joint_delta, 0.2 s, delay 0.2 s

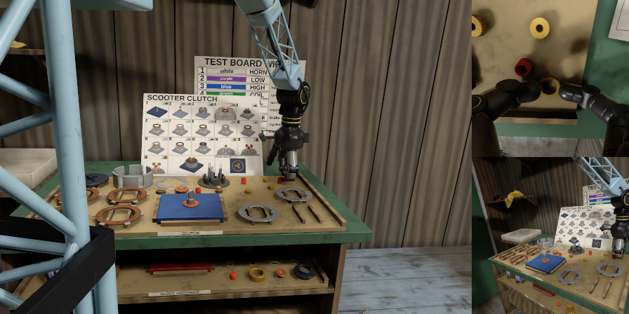R joints 17 88 -10 52 16 41 -45, 836 -304 23, 0 0 -100, 96 28 0, 21, tips 0 -24 158, 30 124 157, 0 20 160, -30 124 157. Torso joints 801. Camera -281 -303 405, 95 15 -28, 16 -99 4

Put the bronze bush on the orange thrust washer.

R500494500506500500500485t500503499i500490508m500493497r500489509
